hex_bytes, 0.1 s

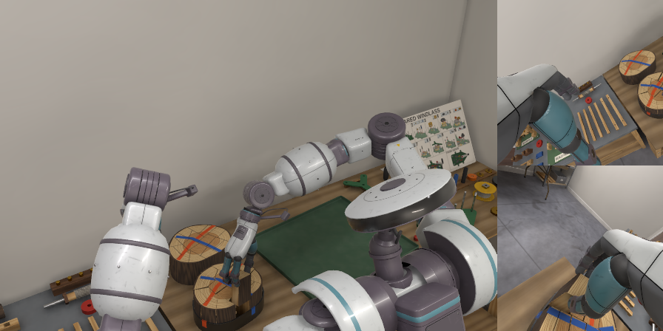R -36 1165 1289, -3 100 -4, -57 -5 -82, 43, tips 22 25 153, 30 88 155, 6 88 154. L -254 853 1063, 0 100 0, 52 0 -85, 119, tips 21 14 152, 30 -130 154, 6 -130 154. Base. Camera 1368, -1 52 86, 100 1 0

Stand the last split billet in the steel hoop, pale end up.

7FE80A8108117FF800C36800800800800800800800800800800800800800800800000800800800800800800800800800800800800
